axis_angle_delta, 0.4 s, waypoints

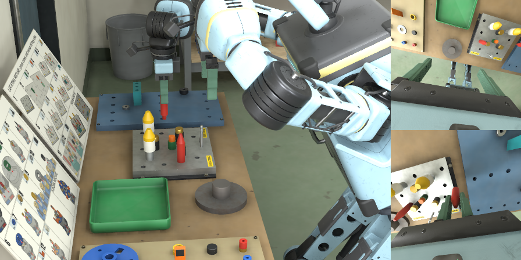R 490 -163 101, 0 0 -100, -2 -100 0, 20. L 401 163 281, 0 0 -100, 0 -100 0, 110. Base. Camera 541 1476 855, -7 -88 -46, -100 9 0

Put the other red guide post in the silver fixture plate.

right position: -3.2 4.8 -1.8; rotation: -0.23 0.38 0.90 1.1; gripper: 0.0
left position: 0.0 0.0 0.0
base: 0.0 0.0 0.0
